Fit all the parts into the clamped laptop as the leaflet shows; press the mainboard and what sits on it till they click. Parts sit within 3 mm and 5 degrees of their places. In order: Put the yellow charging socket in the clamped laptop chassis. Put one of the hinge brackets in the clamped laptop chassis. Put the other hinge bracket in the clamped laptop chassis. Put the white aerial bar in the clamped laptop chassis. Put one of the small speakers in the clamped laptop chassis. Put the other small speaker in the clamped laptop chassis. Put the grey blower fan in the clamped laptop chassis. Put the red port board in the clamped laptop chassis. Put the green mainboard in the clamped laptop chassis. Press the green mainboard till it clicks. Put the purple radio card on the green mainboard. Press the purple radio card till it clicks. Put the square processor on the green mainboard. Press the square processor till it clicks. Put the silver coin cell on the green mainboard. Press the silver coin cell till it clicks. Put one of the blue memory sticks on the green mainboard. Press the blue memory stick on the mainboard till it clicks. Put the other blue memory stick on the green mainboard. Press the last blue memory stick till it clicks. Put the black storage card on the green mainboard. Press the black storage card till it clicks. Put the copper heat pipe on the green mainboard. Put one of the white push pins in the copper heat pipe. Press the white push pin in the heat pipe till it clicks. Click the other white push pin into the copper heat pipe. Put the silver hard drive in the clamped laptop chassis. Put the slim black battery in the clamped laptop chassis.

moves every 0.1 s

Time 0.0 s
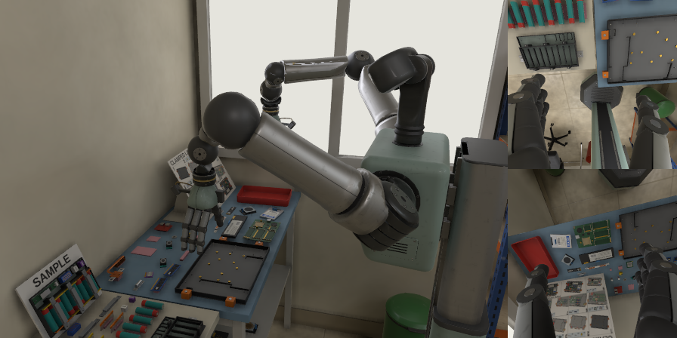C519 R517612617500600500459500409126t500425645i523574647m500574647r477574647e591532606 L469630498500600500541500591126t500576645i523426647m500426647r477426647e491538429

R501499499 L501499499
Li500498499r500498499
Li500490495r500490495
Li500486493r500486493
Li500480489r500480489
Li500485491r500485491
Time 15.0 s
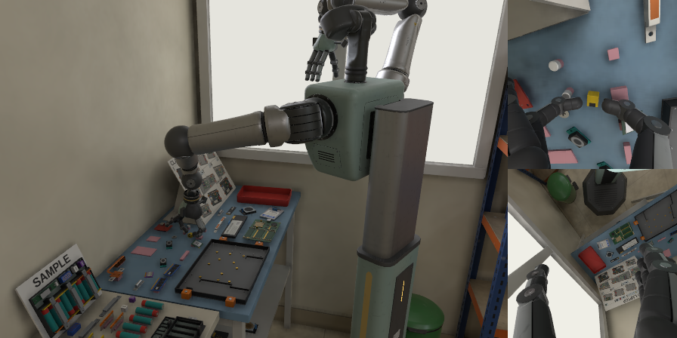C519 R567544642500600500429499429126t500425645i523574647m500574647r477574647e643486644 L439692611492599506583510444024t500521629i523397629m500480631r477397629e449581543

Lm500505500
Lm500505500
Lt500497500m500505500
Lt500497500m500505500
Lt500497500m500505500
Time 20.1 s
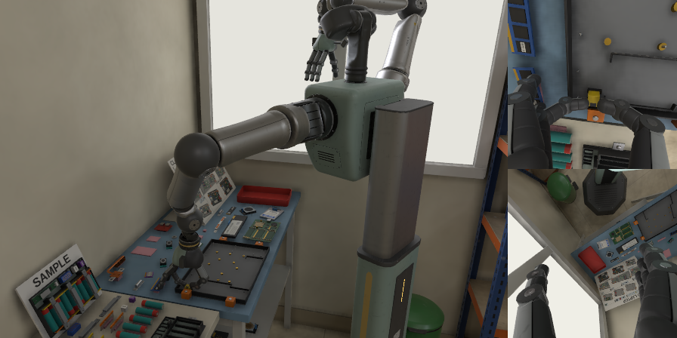C519 R566544641500600500429500429126t500425645i523574647m500574647r477574647e642486644 L449691524491600503596509474009t500516629i523422645m500488631r477422645e470567468

hold
L501499499
hold
Lt500496498m500507497
Lt500499499m500502499
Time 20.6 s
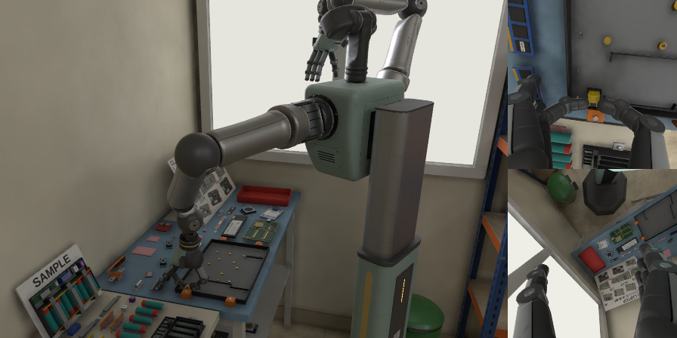C519 R567544641500600500429500429126t500425645i523574647m500574647r477574647e642486644 L449691523491600503596509474009t500516629i523422645m500488631r477422645e470567468

Lt500501500m500499500
hold
Lt500502500m500498500
Lt500504500i500490495m500495500r500490495
Lt500505500i500486492m500494500r500486492
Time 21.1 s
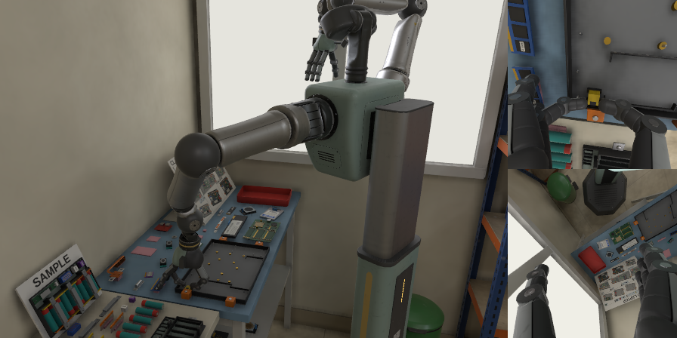C519 R567544641500600500429500429126t500425645i523574647m500574647r477574647e642486644 L449691523491600503596509474015t500518629i523417642m500485631r477417642e470567468

Lt500503500i500486492r500486492
Li500487491r500487491
Li500489492r500489492
Li500492494r500492494
L501497500
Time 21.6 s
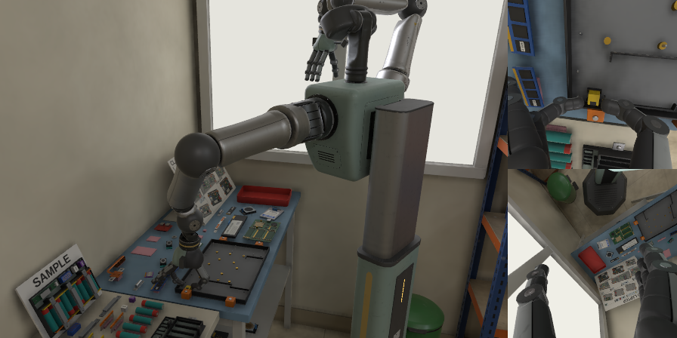C519 R567544641500600500429500429126t500425645i523574647m500574647r477574647e642486644 L449690523491600503596509474021t500521629i523398630m500481631r477398630e470567468

L501495500
L501491500i500499499r500499499
L501489500
hold
L501497501
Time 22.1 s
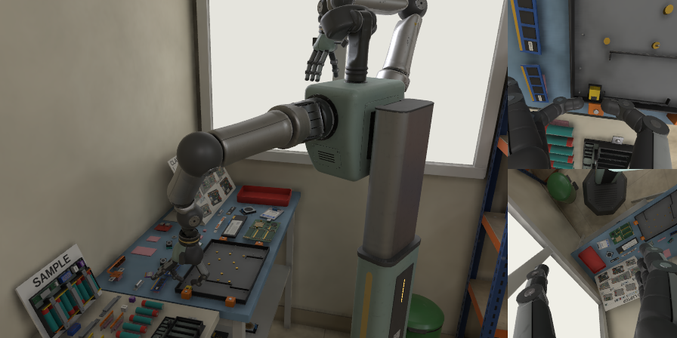C519 R567544641500600500429500429126t500425645i523574647m500574647r477574647e642486644 L449687523491600503596509474021t500521629i523399630m500481631r477399630e471566467

hold
hold
hold
hold
L493498502500505500500t500503500m500497500
L483497504499512500500t500507500m500493500
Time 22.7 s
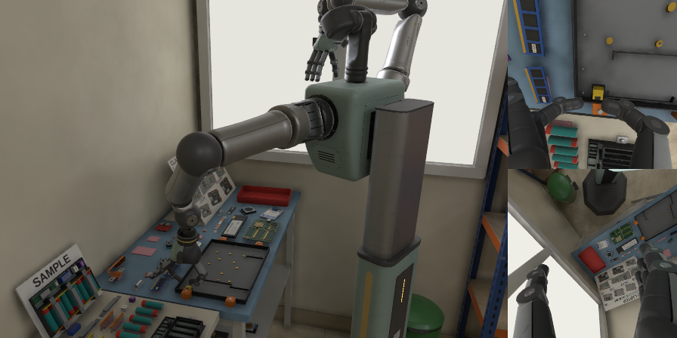C519 R567544641500600500429500429126t500425645i523574647m500574647r477574647e642486644 L446687524491600503594509468024t500522629i523399630m500480631r477399630e471566467

L476498506499523499500t500508500m500492500
L472499507499533499500
L470500506498538499500
L470500506499538499500
L470500507500539499500
